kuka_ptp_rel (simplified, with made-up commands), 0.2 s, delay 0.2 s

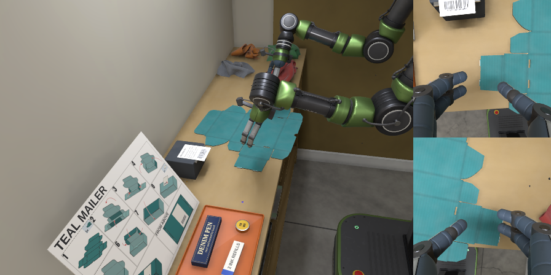R joints 7 12 96 40 -101 76, 589 -210 994, 31 -1 -95, 17 -98 7, 44, tips 0 -31 145, 12 30 146, -12 30 146. L joints 7 12 95 40 -101 76, 591 209 995, 31 1 -95, -18 -98 -7, 45, tips 0 31 145, 12 -30 147, -12 -30 147. Torso joints 762. Base. Camera 388 1133 1674, 30 -76 -58, -95 -30 -10

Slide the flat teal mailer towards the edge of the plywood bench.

R: PTP_REL {A1 0.06, A2 0.10, A3 0.45, A4 0.08, A5 -0.45, A6 0.32}
L: PTP_REL {A1 -0.05, A2 0.09, A3 0.49, A4 0.06, A5 -0.41, A6 0.41}
SET_torso({t1 -11.8})
